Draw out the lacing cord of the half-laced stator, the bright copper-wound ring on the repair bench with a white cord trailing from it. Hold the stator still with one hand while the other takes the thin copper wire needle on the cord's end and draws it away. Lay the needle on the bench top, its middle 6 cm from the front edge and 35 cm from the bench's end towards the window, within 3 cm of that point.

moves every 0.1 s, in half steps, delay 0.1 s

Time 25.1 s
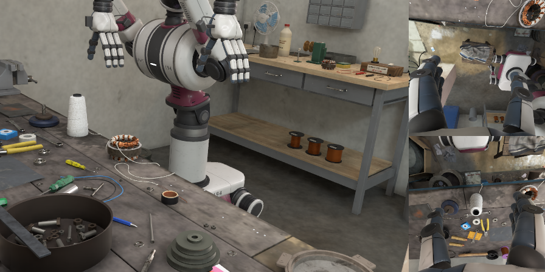C518 R425560606500600500568500427126t500425645i523574647m500574647r477574647e397492680 L516552539499600500432499573126t500576645i523426647m500426647r477426647e480485609

hold
Li500498499r500498499
Li500490495r500490495
Li500486493r500486493
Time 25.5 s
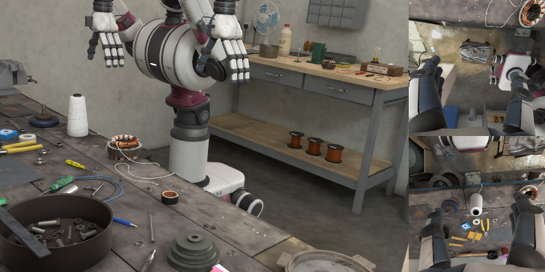C518 R425560606500600500568500427126t500425645i523574647m500574647r477574647e397492680 L516552539499600500432499573126t500576645i523425646m500426647r477425646e480485609

Li500480489r500480489
Li500485491r500485491
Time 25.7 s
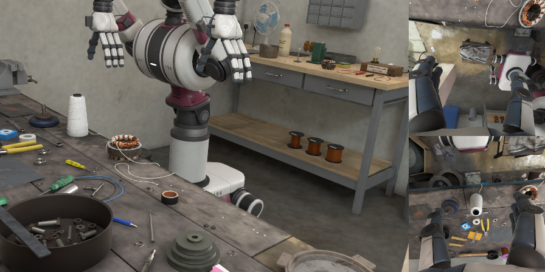C518 R425560606500600500568500427126t500425645i523574647m500574647r477574647e397492680 L516552539499600500432499573126t500576645i523413640m500426647r477413640e480485609

Li500487491r500487491
Li500491492r500491492
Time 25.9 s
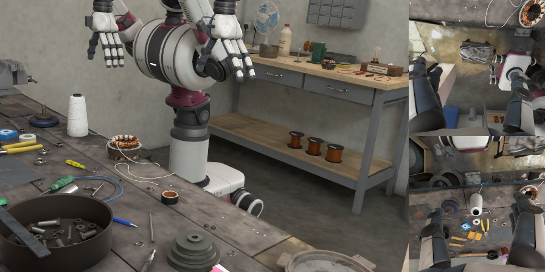C518 R425560606500600500568500427126t500425645i523574647m500574647r477574647e397492680 L516552539499600500432499573126t500576645i523405636m500426647r477405636e480485609

hold
Rt500501500i500499500m500499500r500499500 Lt500499500i500496497m500501500r500496497
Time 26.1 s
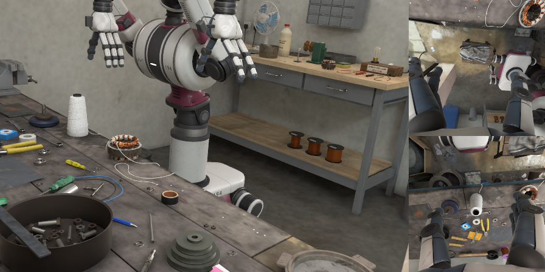C518 R425560606500600500568500427126t500425645i523574647m500574647r477574647e397492680 L516552539499600500432499573126t500576645i523400631m500426647r477400631e480485609

R502504494497496500500t500505500i500495500m500495500r500495500 L497506495500506500500t500491500m500509500e492506494
R507510485496488502500 L492516488500514500500t500488500m500512500e483514483
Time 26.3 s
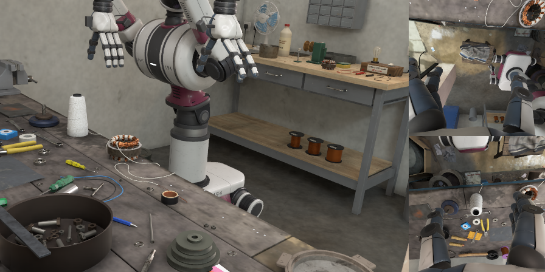C518 R425560606500600500568500427126t500425645i523573647m500573647r477573647e397492680 L516552539499600500432499574126t500575645i523397629m500427647r477397629e480485609

R511516475494480500500t500504500i500496500m500496500r500496500 L484528479500522500500t500489500m500511500e475522474
R514520468492474501500t500503501i500499500m500499500r500499500 L480536470500532500500t500491499m500511499e469528466
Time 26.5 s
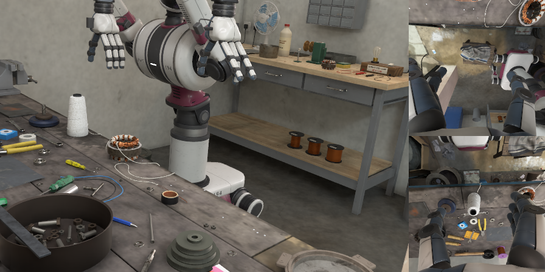C518 R426562603500600497574498432121t500430645i523568647m500568647r477568647e397493678 L514555536499600500439499579110t500565645i523397629m500437647r477397629e477488606

R518524463489470501500t500512503i500494502m500494502r500494502 L477542468500536500500t500492500m500511500e467534462
R522528458487468502500t500503501i500498500m500498500r500498500 L477546465497538500500t500493500m500511500e479526466
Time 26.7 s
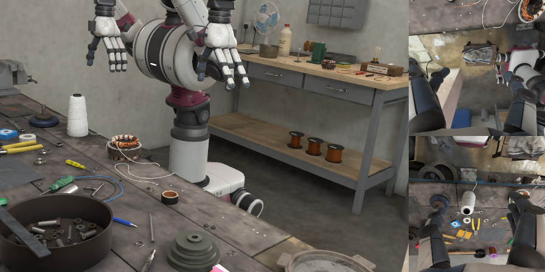C518 R428565599500600493581496441118t500432646i523567647m500567647r477567647e397494675 L512560533500600501451499587099t500561645i523397629m500444647r477397629e474491602

R522530456487470502500t500511502i500494501m500494501r500494501 L477548462497538500500t500494500m500512500
R522528456487470502500t500496498i500503499m500503499r500503499 L475548461499538502500t500493499m500512496
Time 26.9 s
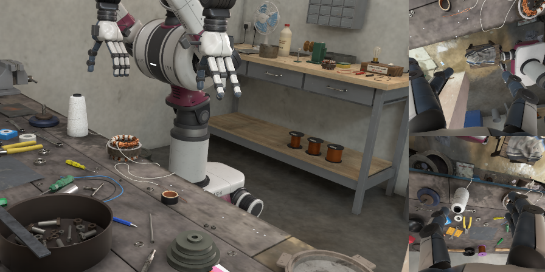C518 R430568594500599489587495451111t500436647i523564648m500564648r477564648e397496671 L509565529500600500464500593090t500557646i523398629m500450647r477398629e473493598

R520530457489468501500t500504500i500499500m500499500r500499500 L476548464500536500500t500493500m500512492
R520530454489468501500t500493498i500504499m500504499r500504499 L474548462498536499500t500492500m500513485
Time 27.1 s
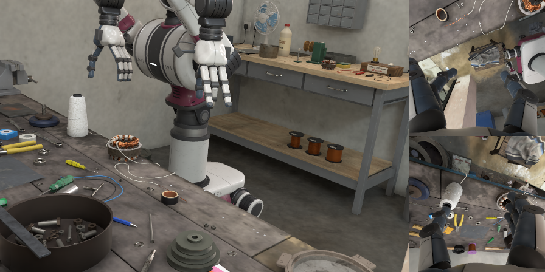C518 R433571589501599485592494462112t500436647i523565648m500565648r477565648e397499668 L507570525499600500477500597077t500554645i523398629m500459643r477398629e474494595

R519530456487470502500t500495498i500502499m500502499r500502499 L474550462497538500500t500491499m500511487
R520528457487470502500 L476548464499538502500t500491496m500510492
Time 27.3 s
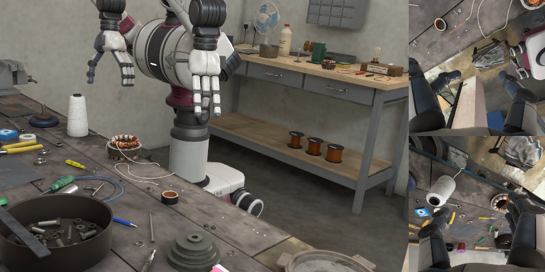C518 R434573585502598482595493471113t500435647i523566647m500566647r477566647e397500666 L504574521500600500487500599068t500551645i523398629m500466636r477398629e474495593

R522528456487468502500 L476548464499536502500t500490492m500510497e504516464
R519530456489468501500 L474548462497536500500t500491489m500511499e501520464
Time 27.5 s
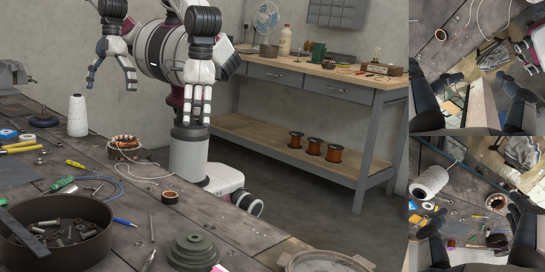C518 R437576581503598478598493482117t500432645i523567647m500567647r477567647e397503663 L502579518499600500502500600057t500545644i523398629m500471631r477398629e475496589

R520532457489470501500 L474550462497538500500t500487487m500512500
R520530457486470501500 L476548464499538502500t500489490m500505500
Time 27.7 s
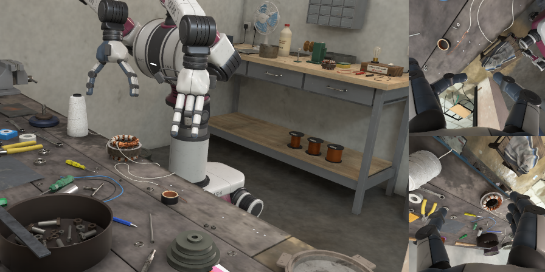C518 R440581575506596474600493497118t500431645i523567647m500567647r477567647e398508657 L498586512499600499519501598039t500536635i523398629m500479631r477398629e475499584

R521532460487468502500 L477550465499536502500t500491494m500505500
R518536460489468501500 L477552465497536500500t500494498
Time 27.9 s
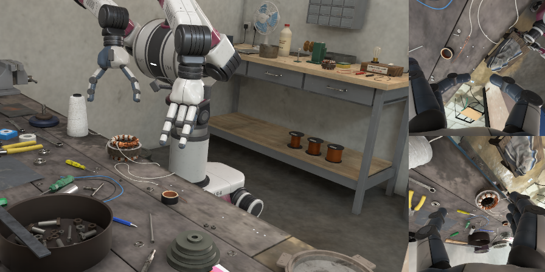C518 R442584570508595471599494509118t500431645i523567647m500567647r477567647e397512654 L496591508499600499533501595030t500530629i523398629m500482631r477398629e477501579

R518538460489470501500 L477554468497538500500t500495500
R518536460487470502500 L479554469498538499500t500492501
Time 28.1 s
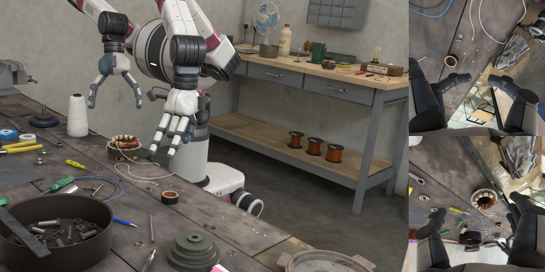C518 R444588566512594468598495521118t500431645i523567647m500567647r477567647e397516651 L493597505499600499546502589026t500527629i523398629m500484631r477398629e478503575

R517534465487470502500 L482548472500538500500t500494500e504528467
R513532469489470501500 L484544476499536502500t500495500
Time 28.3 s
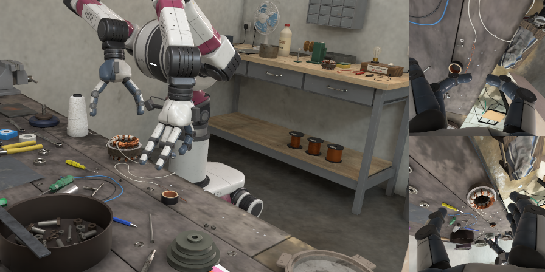C518 R446592562515593466595497532118t500431645i523567647m500567647r477567647e397520648 L491603502499600499558502581021t500523629i523398629m500484631r477398629e478507571

R509528476489474501500 L487536481499530502500t500495500
R507520482492480501500 L490526487497522500500t500500499m500501500
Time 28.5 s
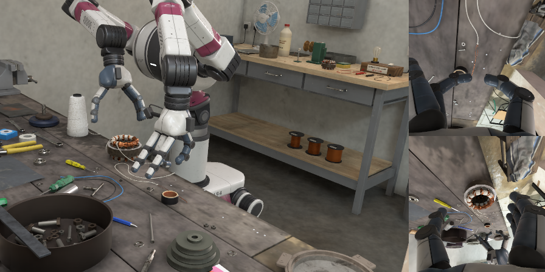C518 R447595559518591464591499542118t500431645i523567647m500567647r477567647e396524646 L490607499498600499567502574019t500521629i523398629m500484631r477398629e479509568

R505512491494488500500 L494516492497514500500t500497498i500501501m500506497r500501501
Lt500498500i500500499m500499500r500500499
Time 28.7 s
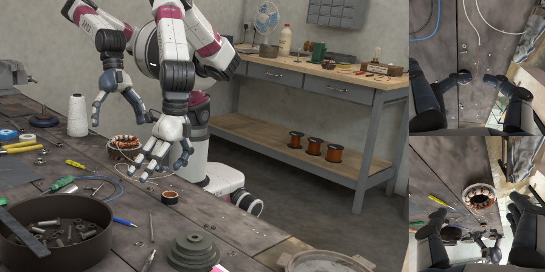C518 R448596558519591463589500546118t500431645i523567647m500567647r477567647e396526646 L489609499498600498571503571018t500520629i523398629m500485631r477398629e479509568

Lt500497499i500501501m500504498r500501501
Lt500498501i500499499m500497502r500499499
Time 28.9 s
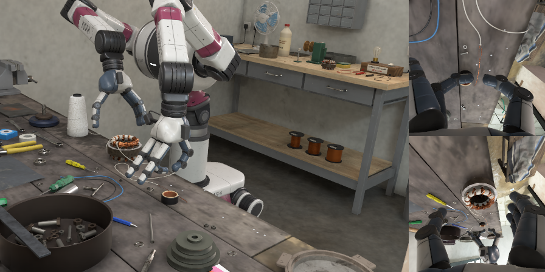C518 R448596557520591462588500547118t500431645i523567647m500567647r477567647e396526646 L489609498498600498572503569015t500519628i523399631m500486630r477400631e480510567

Rt500501500i500499500m500499500r500499500 Li500497497m500498501r500497497
R501512498t500507500i500495500m500495500r500495500 L503508500i500498498r500498498
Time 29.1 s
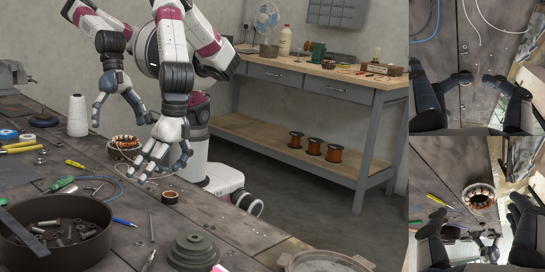C518 R448596557520591462588500547118t500431645i523567647m500567647r477567647e396526646 L489609498498600498572503570014t500518629i523399631m500486630r477399631e480510567

R507528495t500506500 L504518498i500498498r500498498
R513542490i500495500m500495500r500495500 L507528498i500497497r500497497
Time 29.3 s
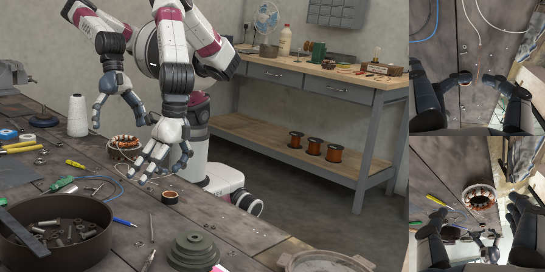C518 R448599557520591463588500547110t500436645i523563647m500563647r477563647e396528645 L489611498498600498572503570015t500517629i523400631m500484630r477400631e480511566

R514550486i500495500m500495500r500495500 L508534496500502500500
R512550486t500501500i500495500m500495500r500495500 L507536498
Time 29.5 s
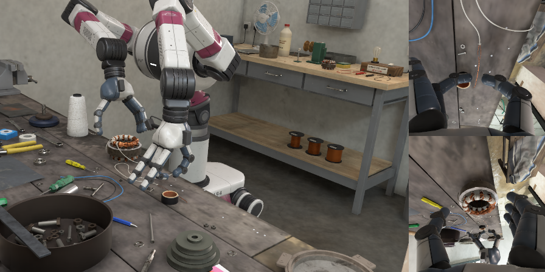C518 R450605556520591463588500547106t500437645i523561647m500561647r477561647e398531643 L490614498498600498572503569016t500517629i523400631m500484631r477400631e480512565

R507542485t500502500i500495500m500495500r500495500 L504534498
R507530488t500503500i500495500m500495500r500495500 L501530498
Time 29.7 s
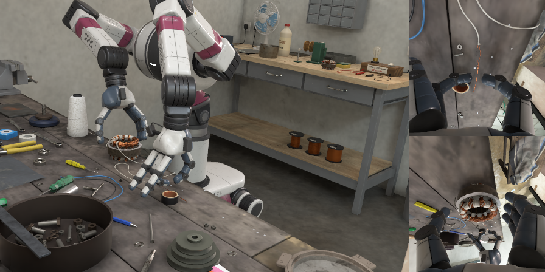C518 R451609554520591463588500547102t500438645i523558647m500558647r477558647e399534641 L491618498498600498572503569016t500517629i523400631m500484631r477400631e481514563

R505520491t500503500i500495500m500495500r500495500 L500524500
R504512495t500504500i500495500m500495500r500495500 L500518500e496514492
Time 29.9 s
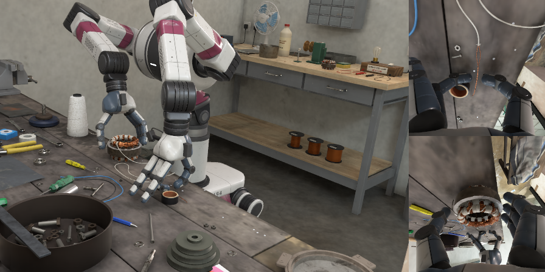C518 R452612553520591463588500547099t500440645i523555647m500556647r477555647e400535640 L491621498498600498572503569016t500517629i523400631m500484631r477400631e481515562

Rt500504500i500495500m500501500r500495500 L500512500e495510496
R498500499t500504500i500495500m500501500r500495500 L500508500e496506499
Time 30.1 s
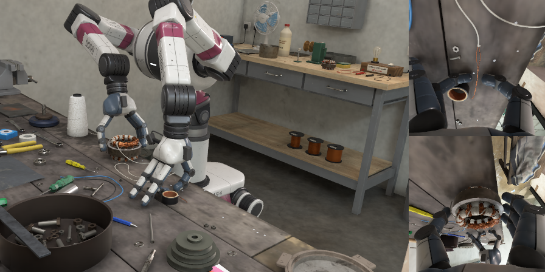C518 R452612553520591463588500547096t500442645i523552647m500555646r477553647e401535639 L491622498498600498572503569015t500517629i523400631m500484631r477400631e480516562

Rt500504500i500495500r500499500
Rt500504500i500495500r500501500 Lt500501501
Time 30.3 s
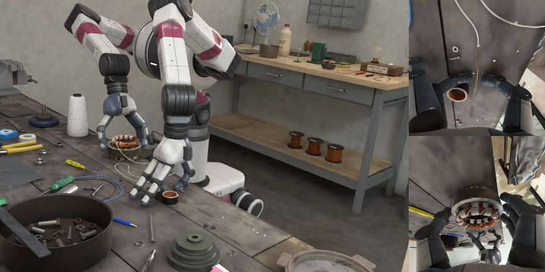C518 R452612553520591463588500547095t500444645i523549647m500556646r477553646e401536639 L491622498498600498572503569015t500517628i523400631m500484630r477400631e480516562

Rt500504500i500495500r500500501
Rt500504500i500499500r500499500 Li500498498r500498498
Ri500498500m500497500r500497500 Lt500496501m500504500
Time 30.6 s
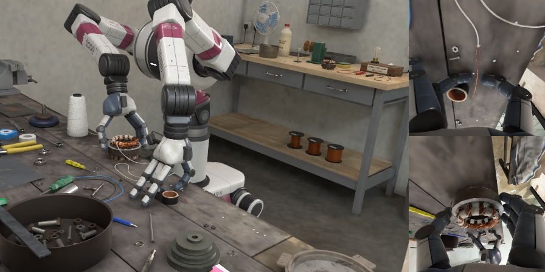C518 R452612553520591462588500547093t500445645i523549646m500556646r477554647e400536639 L491622498498600498572503569015t500517628i523400631m500484630r477400631e480516562

Rt500509500i500494500m500494500r500493500
Rt500516500i500490500m500490501r500490500 Lm500504500
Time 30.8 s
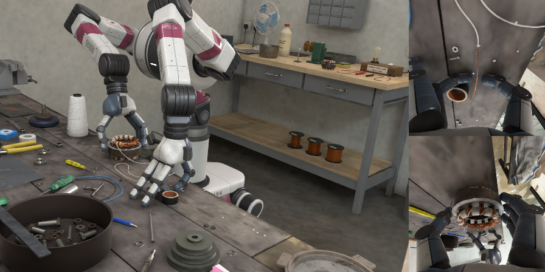C518 R452612553520591462588500547092t500446645i523549646m500556646r477553646e400536639 L491622498498600498572503569011t500515628i523400632m500487630r477400632e480516562

Rt500517500i500489500r500490500 Lt500497501m500504500
Rt500518500i500489500m500490501r500489501 Lm500504501
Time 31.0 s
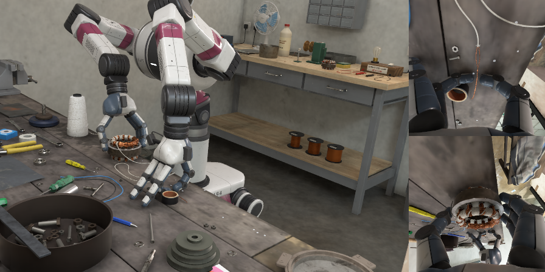C518 R452612553520591462588500547090t500447645i523548646m500555646r477552646e400536639 L491622498498600498572503569007t500513628i523400632m500488630r477400632e480516562

Ri500489500m500490501 Lt500498501m500504501
Lt500497501m500504501
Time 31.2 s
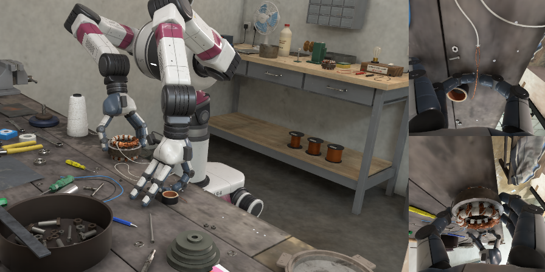C518 R452612553520591462588500547090t500447645i523548647m500555647r477552647e400536639 L491622498498600497572503569004t500512628i523400632m500491630r477400632e480516562

Rr500489500 Lt500497501m500504500
Lt500497501m500504500
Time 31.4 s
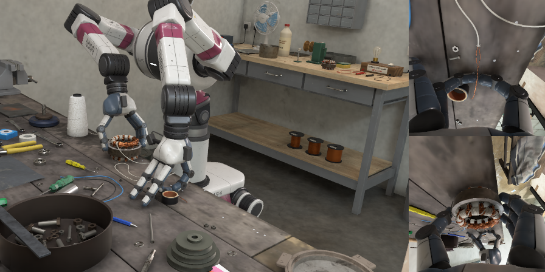C518 R452612553520591462588500547090t500447645i523548647m500554647r477552647e400536639 L491622498498600497572503569000t500510628i523400632m500493630r477400632e480516562

Lt500497501
Lt500497501
Lt500497501
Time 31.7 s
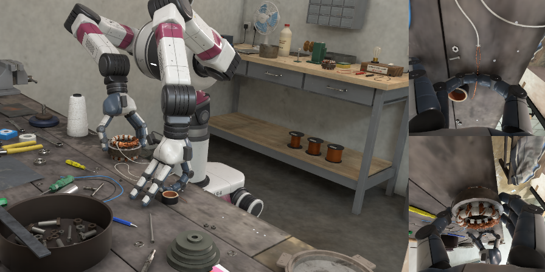C518 R452612553520591462588500547090t500447645i523548647m500554647r477552647e400535639 L491622498498600497572503569000t500509628i523400632m500494630r477400632e480516562

Lt500500499i500498498m500503499r500498498
Lt500499499i500501501m500506497r500501501
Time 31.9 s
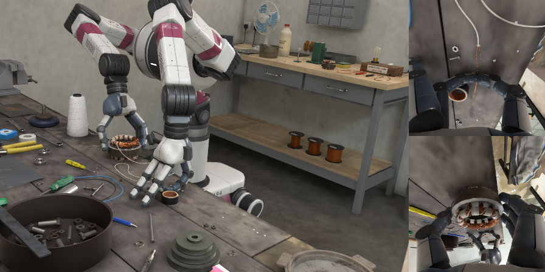C518 R452612553520591462588500547090t500447645i523548647m500554647r477552647e400535639 L491622498498600497572503569000t500508628i523400632m500494630r477400632e480516562

L498500499i500504503r500504503
L500492500t500498499i500505504r500505504
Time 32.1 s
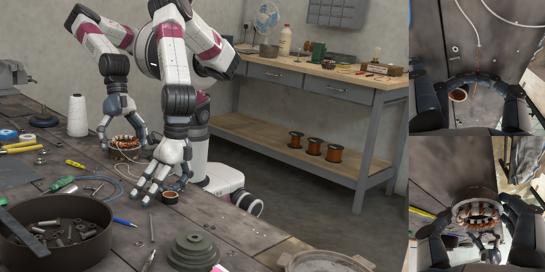C518 R452612553520591462588500547090t500447645i523548647m500554647r477552647e400535639 L491622498498600497572503569000t500509628i523401633m500495630r477402633e480516562

L500482500i500506504r500505504
L500476500i500506504r500506504
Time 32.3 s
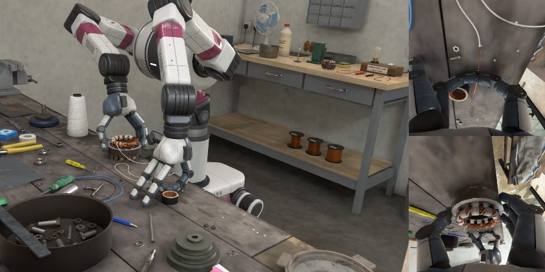C518 R452612553520591463588500547090t500447645i523548647m500554647r477552647e400535639 L491621498498600498572503569000t500509628i523404635m500495630r477405635e480515562

L500472500i500506504r500504503
L500468500i500507504
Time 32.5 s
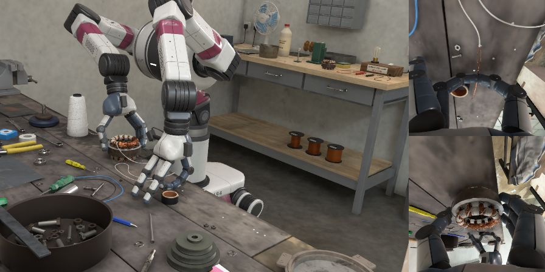C518 R452612553520591463588500547090t500447645i523548647m500554647r477552647e400535639 L491618498498600498572503569000t500509628i523408638m500495630r477408638e480514564

L500474500i500506504r500503502
Li500505503r500501501
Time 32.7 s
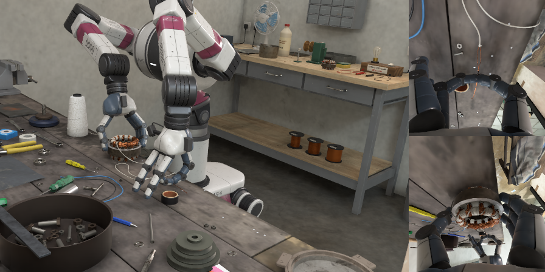C518 R452612553520591463588500547090t500447645i523548647m500554647r477552647e400535639 L491615498498600498572503569000t500509628i523411639m500495630r477409638e481513564

L500498500i500504502
Li500502501
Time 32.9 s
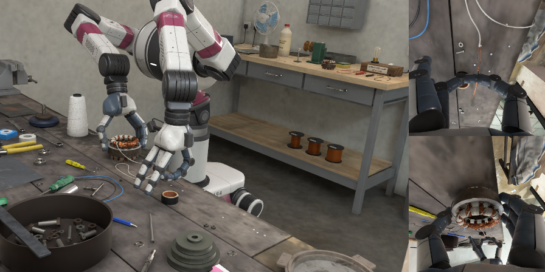C518 R452612553520591463588500547090t500447645i523548647m500554647r477552647e400535639 L491614498498600498572503569000t500509628i523415642m500495630r477410639e481512565

Li500502501r500499499
L508500494500502500500t500494496i500499499m500511493r500498498
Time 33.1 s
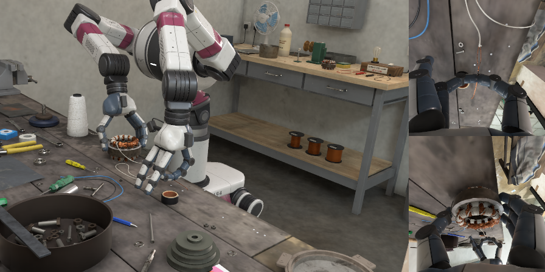C518 R452612553520591462588500547090t500447645i523548647m500554647r477552647e400535639 L491613498498600498572503569000t500509628i523416643m500495630r477410639e481512565

L523496485499502502500t500489493m500518487
L540492474499502504500t500486490i500501500m500523482r500503501
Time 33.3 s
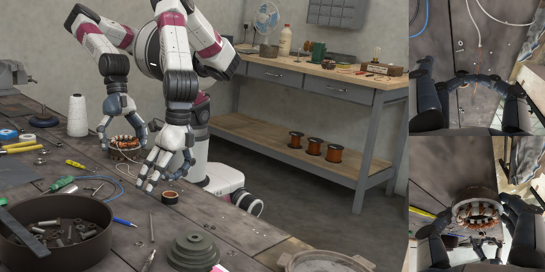C518 R452612553520591462588500547090t500447645i523548647m500554647r477552647e400535639 L493613496498600497573504568000t500509628i523416642m500495630r477409638e483512564

L551490464496504505500i500503502r500507504
L560494454495504506500t500485489i500504502m500523481e550506466
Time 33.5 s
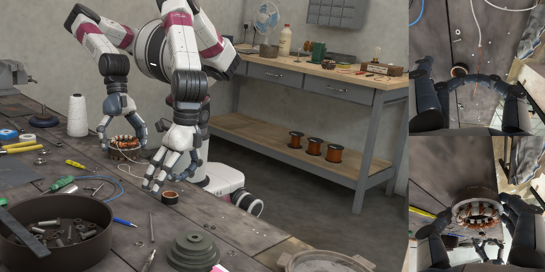C518 R452612553520591462588500547090t500447645i523548647m500554647r477552647e400535639 L498612493496600496574506567000t500509628i523417643m500495631r477412639e488511561

L565500445495504506500i500504502r500507504e555518463
L564506439495504506500r500507504e557528457
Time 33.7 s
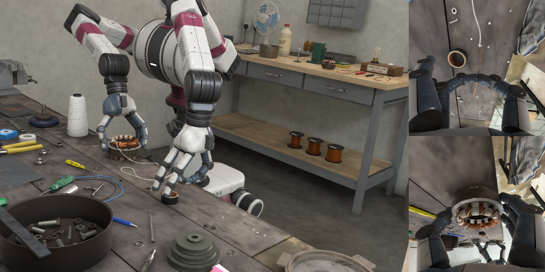C518 R452612553520591462588500547090t500447645i523548647m500554647r477552647e400536639 L505612487493600495575509566000t500509628i523420644m500495631r477415642e493513556

L564510436493504505500i500502501m500524481r500506503
L560518441493504505500
